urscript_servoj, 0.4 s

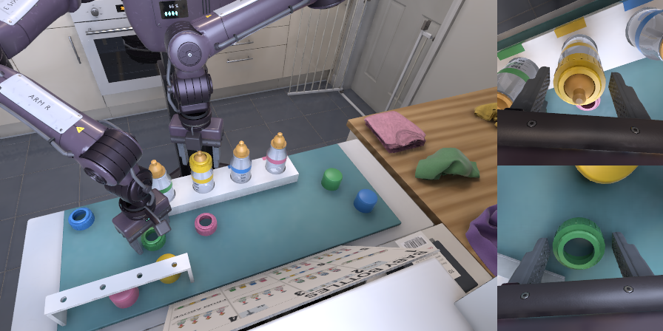R joints 76 39 -99 84 -70 -9 -76, 502 -209 29, 0 0 -100, 50 -86 0, 70. L joints 99 2 -108 95 -71 8 157, 399 -57 142, 0 0 -100, 43 90 0, 66. Torso joints 772. Base. Camera 905 -138 670, -63 26 -73, 35 94 3
servoj([1.3287, 0.6883, -1.7332, 1.4667, -1.2289, -0.1579, -1.3323]) # right
rq_move(93) # right
servoj([1.7353, 0.0326, -1.8920, 1.6626, -1.2425, 0.1343, 2.7466]) # left
rq_move(102) # left
set_torso([0.772])
set_base([0.000, 0.000, 0.0000])

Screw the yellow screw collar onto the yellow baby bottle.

servoj([1.7363, 0.0323, -1.8917, 1.6671, -1.2438, 0.1277, 2.7507]) # left
rq_move(154) # left
set_base([0.000, 0.000, 0.0003])
